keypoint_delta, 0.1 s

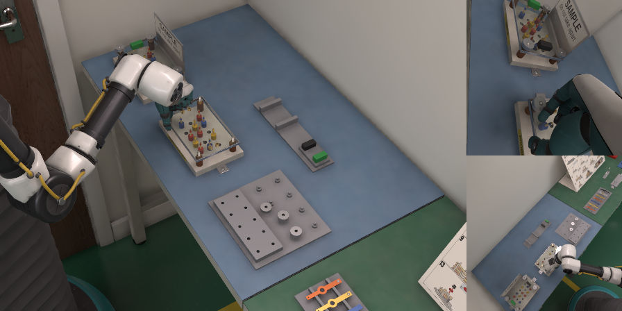R -153 1083 1113, 0 100 0, 8 0 100, 13, tips 15 23 124, 16 58 122, 6 44 74, -10 40 66, -21 39 59. Base. Camera 1145, 0 74 68, 100 1 0

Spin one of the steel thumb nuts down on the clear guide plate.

R497499495499500496500501505t500500500i500506502m500500500r500500500l500500500 B500500500
